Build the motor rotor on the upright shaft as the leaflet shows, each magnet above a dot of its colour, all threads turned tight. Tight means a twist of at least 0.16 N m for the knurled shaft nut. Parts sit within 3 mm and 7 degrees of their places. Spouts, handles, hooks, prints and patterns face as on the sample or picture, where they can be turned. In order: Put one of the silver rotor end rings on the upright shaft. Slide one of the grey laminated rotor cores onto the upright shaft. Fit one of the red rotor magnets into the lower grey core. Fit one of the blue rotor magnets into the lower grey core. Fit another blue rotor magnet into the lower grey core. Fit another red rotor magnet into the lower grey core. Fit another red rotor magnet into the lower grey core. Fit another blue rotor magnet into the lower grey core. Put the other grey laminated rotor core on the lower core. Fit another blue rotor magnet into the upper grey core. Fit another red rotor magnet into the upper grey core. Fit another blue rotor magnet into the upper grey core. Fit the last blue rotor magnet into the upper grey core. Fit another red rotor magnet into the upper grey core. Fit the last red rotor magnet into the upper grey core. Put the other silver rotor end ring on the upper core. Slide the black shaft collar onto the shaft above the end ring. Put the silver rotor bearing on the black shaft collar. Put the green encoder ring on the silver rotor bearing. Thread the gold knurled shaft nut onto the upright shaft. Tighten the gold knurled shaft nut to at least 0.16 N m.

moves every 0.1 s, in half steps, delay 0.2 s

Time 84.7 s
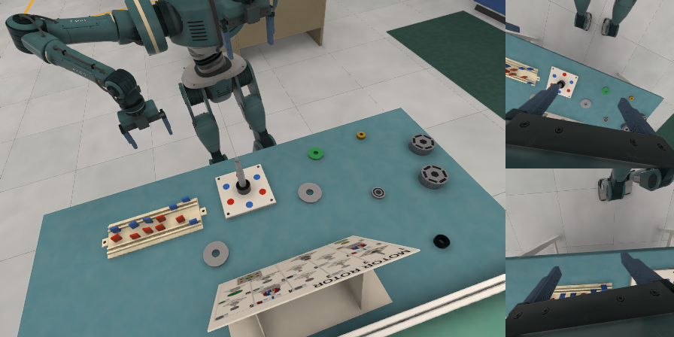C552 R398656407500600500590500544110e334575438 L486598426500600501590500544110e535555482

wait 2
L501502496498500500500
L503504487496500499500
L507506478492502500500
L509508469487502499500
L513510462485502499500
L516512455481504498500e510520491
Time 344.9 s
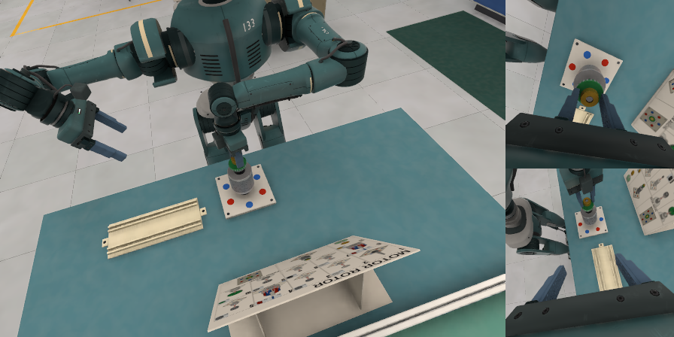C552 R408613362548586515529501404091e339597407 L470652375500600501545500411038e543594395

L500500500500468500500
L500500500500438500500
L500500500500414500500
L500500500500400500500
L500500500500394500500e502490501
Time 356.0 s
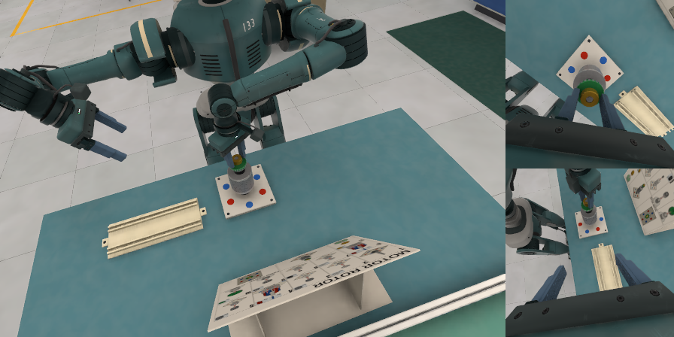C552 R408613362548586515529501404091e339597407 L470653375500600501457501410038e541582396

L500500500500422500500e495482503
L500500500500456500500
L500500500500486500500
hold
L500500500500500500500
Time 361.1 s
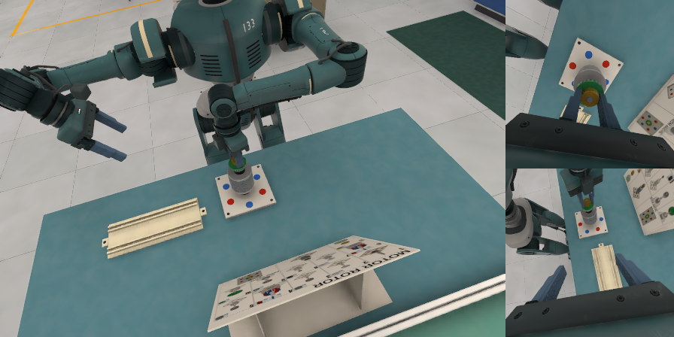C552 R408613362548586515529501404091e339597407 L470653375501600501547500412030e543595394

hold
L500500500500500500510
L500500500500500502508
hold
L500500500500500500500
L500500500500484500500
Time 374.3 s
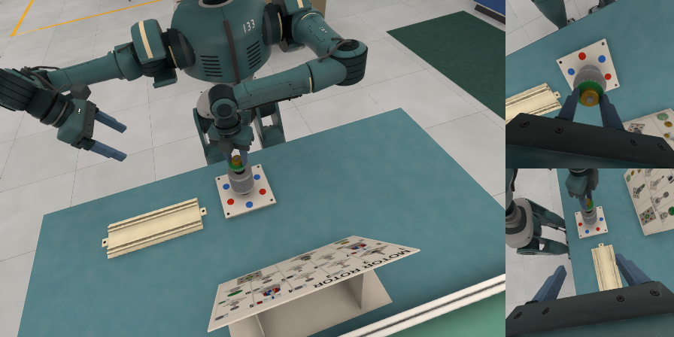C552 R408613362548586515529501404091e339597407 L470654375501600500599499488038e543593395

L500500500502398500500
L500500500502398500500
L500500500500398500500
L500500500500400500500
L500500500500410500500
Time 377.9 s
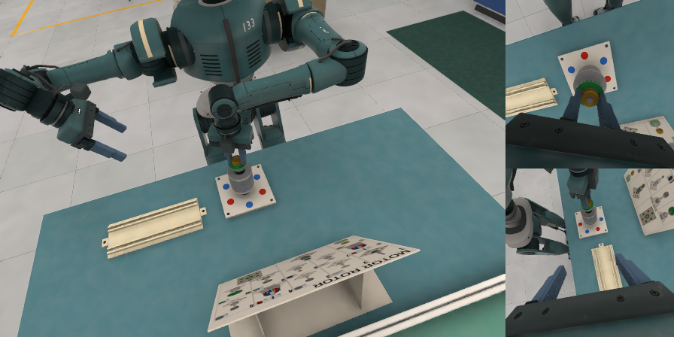C552 R408613362548586515529501404091e339597407 L470654375501600501595500469029e543594394

L500500500500524500500
L500500500500520500500
L500500500500520500500
L500500500500520500500
L500500500500516500500
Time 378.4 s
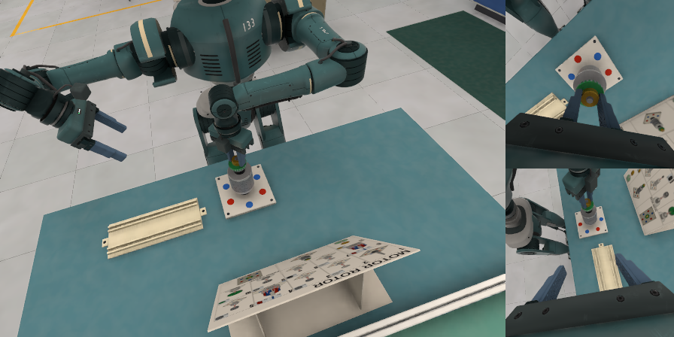C552 R408613362548586515529501404091e339597407 L470654375501600501581500442029e543594394

hold
hold
L500500500500500500510
hold
hold
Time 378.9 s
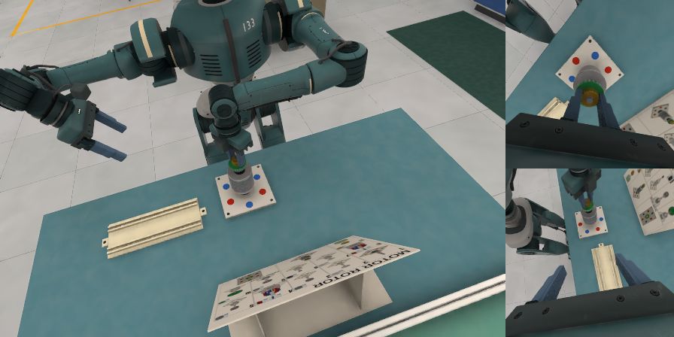C552 R408613362548586515529501404091e339597407 L470654375501600501576500435029e543594394

hold
L500500500500494500500
L500500500500472500500
L500500500500444500500
L500500500500422500500
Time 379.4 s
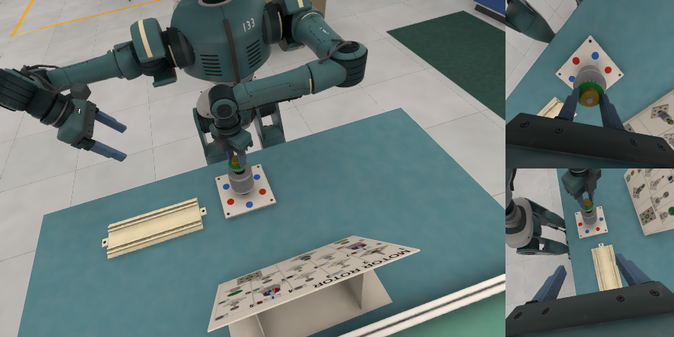C552 R408613362548586515529501404091e339597407 L470654375501600501578500438038e543594394

L500500500500410500500
L500500500500406500500e502490501
L500500500500404500500
L500500500500404500500
L500500500500402502500
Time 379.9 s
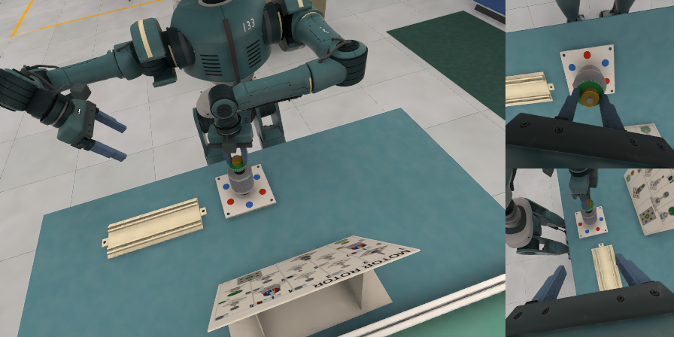C552 R408613362548586515529501404091e339597407 L470654375501600500599499511038e543593395

L500500500500402502500
L500500500500406500500
L500500500500416500500
L500500500500432500500
L500500500500460500500
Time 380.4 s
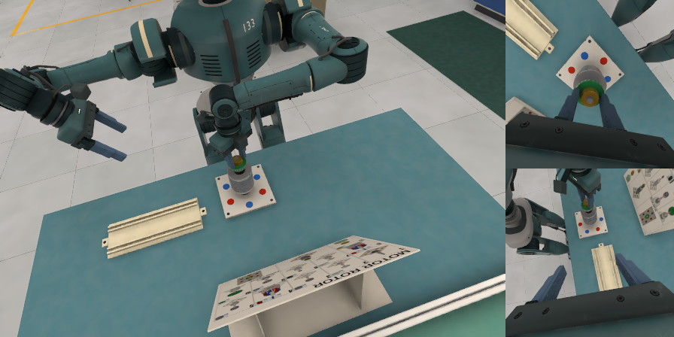C552 R408613362548586515529501404091e339597407 L470654375500600500554499584038e543592395

L500500500500486500500
hold
hold
L500500500500500500462
hold
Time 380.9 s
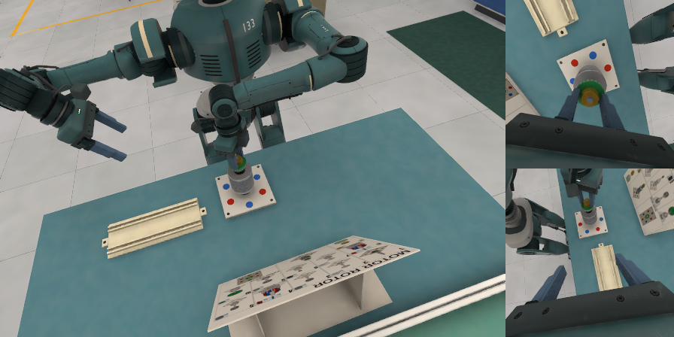C552 R408613362548586515529501404091e339597407 L470654375500600500531500595038e543591395

hold
hold
L500500500500506500500
L500500500500526500500
L500500500500550500500
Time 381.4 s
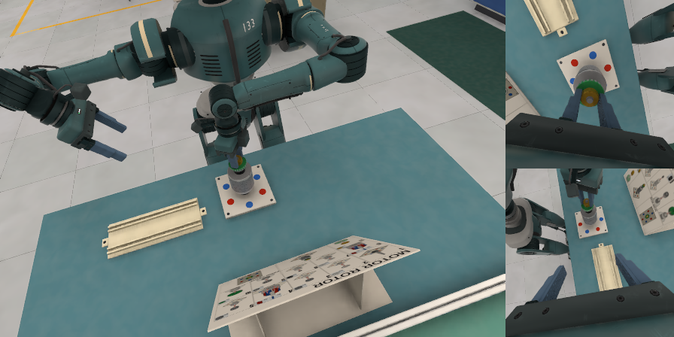C552 R408613362548586515529501404091e339597407 L470654375500600500531500595030e543591395

L500500500500560500500
L500500500500476500500
hold
L500500500500480500500
hold
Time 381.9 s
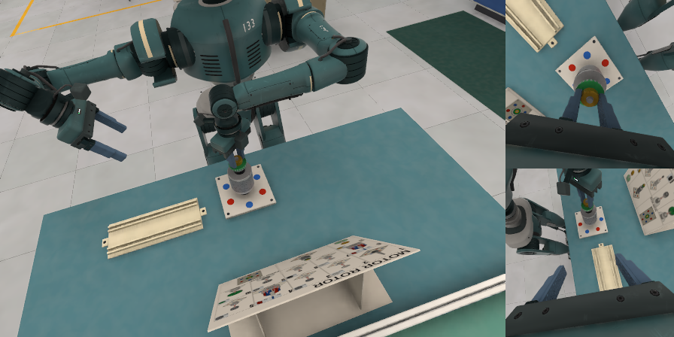C552 R408613362548586515529501404091e339597407 L470654375500600500540499592030e543592395

hold
L500500500500510500500
L500500500500522500500
L500500500500526500500
L500500500500526500500
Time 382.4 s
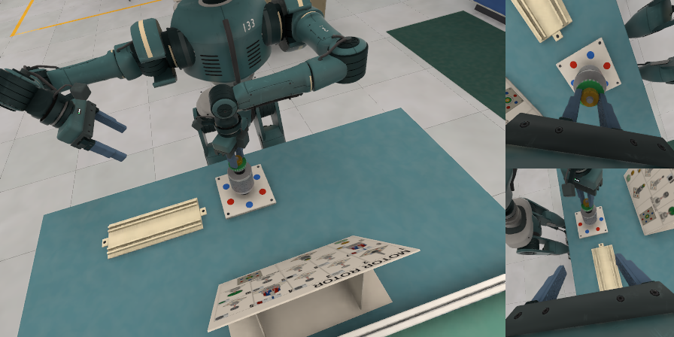C552 R408613362548586515529501404091e339597407 L470654375500600500546499589030e543592395

L500500500500526500500
L500500500500526500500
L500500500500526500500
L500500500500524500500
L500500500500514500500
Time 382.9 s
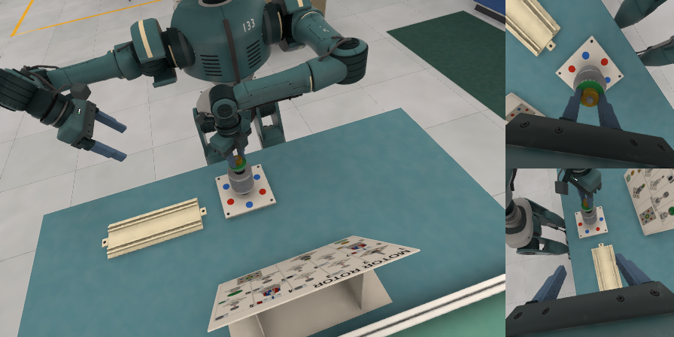C552 R408613362548586515529501404091e339597407 L470654375500600501566499575030e543592395

hold
hold
L500500500500502500515
hold
hold
L500500500500502500500
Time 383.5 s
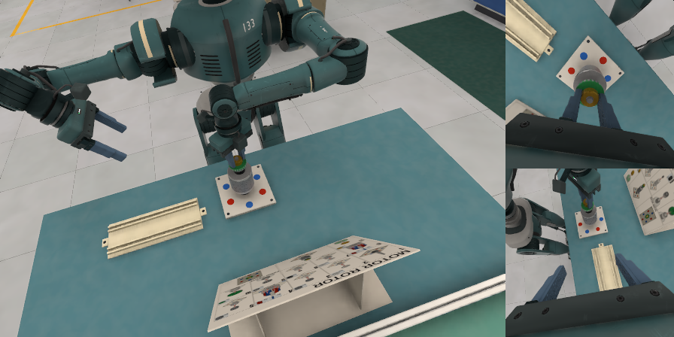C552 R408613362548586515529501404091e339597407 L470654375500600501570499572036e543593395

hold
hold
L500484502
L503468503500500500525
L515450513
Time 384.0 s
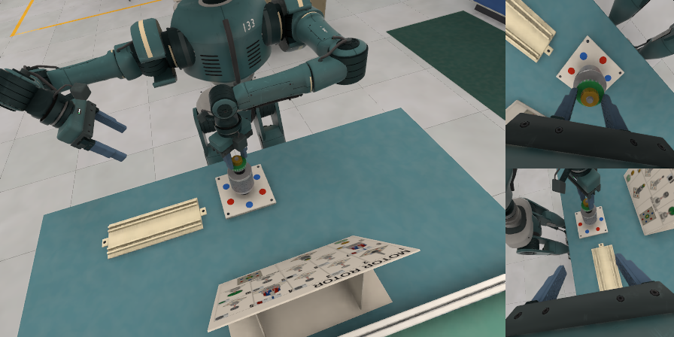C552 R408613362548586515529501404091e339597407 L470654375500600501571499571045e543592395

L531440525
L547442540
L557452550
L559458549
L554464544
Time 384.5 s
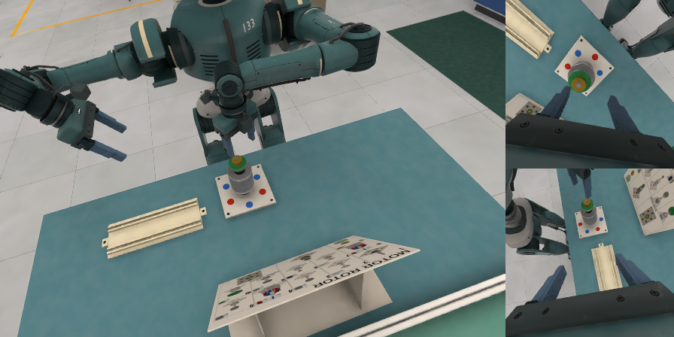C552 R408613362548586515529501404091e339597407 L478640382500600500571500571070e553585400

L539472534
L524480521
L511490510
L503496503
hold
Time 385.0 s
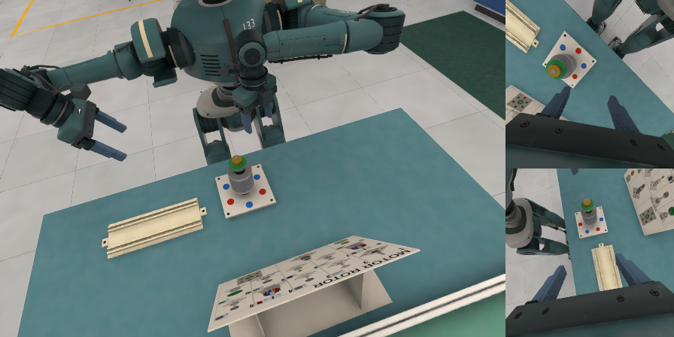C552 R408613362548586515529501404091e339597407 L489632391500600501570500571070e563582406

hold
hold
hold
hold
hold
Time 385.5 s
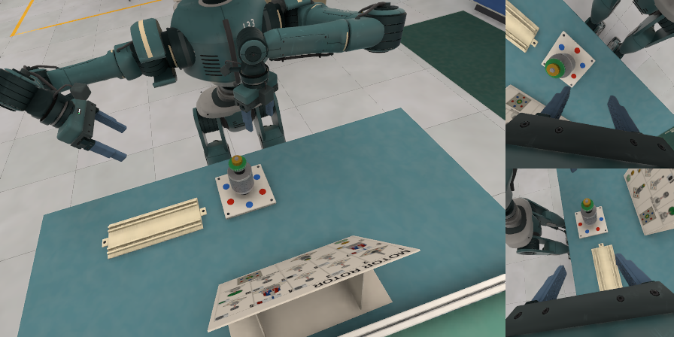C552 R408613362548586515529501404091e339597407 L489631391500600501570499571070e563582406

hold
hold
hold
hold
hold
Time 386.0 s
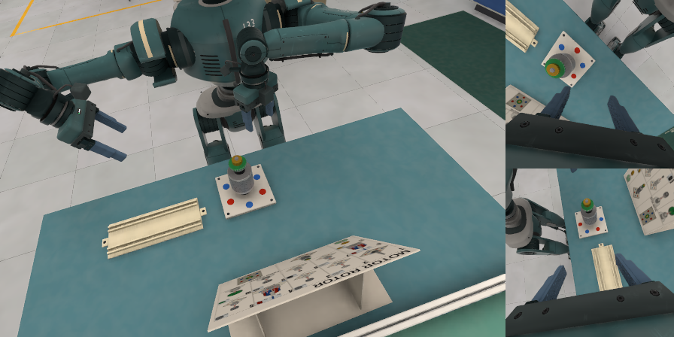C552 R408613362548586515529501404091e339597407 L489631391500600501570499571070e563582406

done
